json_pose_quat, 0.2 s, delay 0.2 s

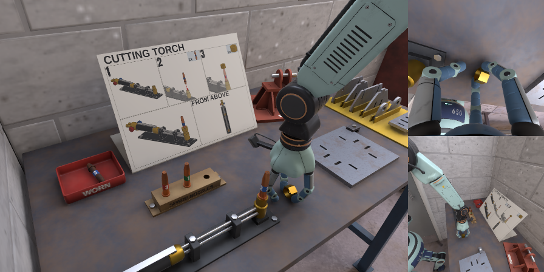R 354 82 19, 1 -9 -100, 9 -99 9, 33, tips 0 -30 146, 19 10 151, -20 10 150. Base. Camera -10 422 497, 77 -28 -58, -32 -95 2
{"arm": {"position": [0.354, 0.082, 0.019], "rotation": [0.045, 0.998, 0.045, 0.002], "gripper": 0.033, "thumb": [0.000, -0.030, 0.146], "index": [0.019, 0.010, 0.151], "middle": [-0.020, 0.010, 0.150]}, "base": [0.000, 0.000, 0.000]}

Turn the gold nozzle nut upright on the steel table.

{"arm": {"position": [0.355, 0.083, 0.018], "rotation": [0.035, 0.998, 0.045, 0.003], "gripper": 0.030, "middle": [-0.019, 0.010, 0.150]}}
